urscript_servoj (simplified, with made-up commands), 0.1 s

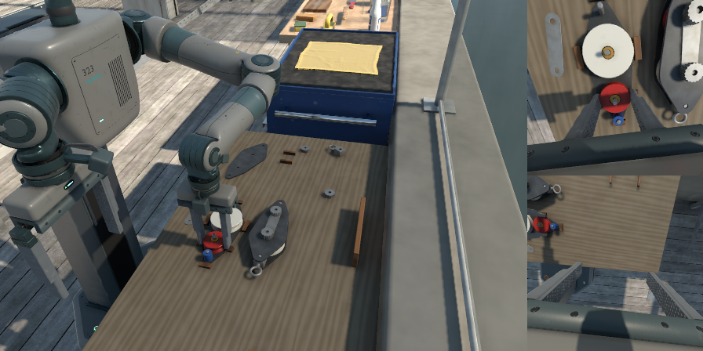R joints -2 116 7 122 -65 80 -147, 409 -470 262, 0 0 -100, 0 -100 0, 128. L joints 81 -6 -95 92 -99 86 12, 469 -179 24, 0 0 -100, 100 5 0, 56. Torso joints 711. Base. Camera 834 -784 739, -28 75 -60, 95 32 -4
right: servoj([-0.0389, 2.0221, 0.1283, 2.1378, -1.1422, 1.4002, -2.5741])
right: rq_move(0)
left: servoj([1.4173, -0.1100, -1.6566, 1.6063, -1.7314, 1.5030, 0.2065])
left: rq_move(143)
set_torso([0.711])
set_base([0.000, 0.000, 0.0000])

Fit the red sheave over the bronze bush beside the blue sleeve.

right: servoj([-0.0363, 2.0236, 0.1293, 2.1379, -1.1398, 1.4021, -2.5739])
left: servoj([1.4179, -0.1076, -1.6572, 1.6115, -1.7304, 1.5038, 0.2102])
left: rq_move(163)
set_base([0.000, 0.000, -0.0003])
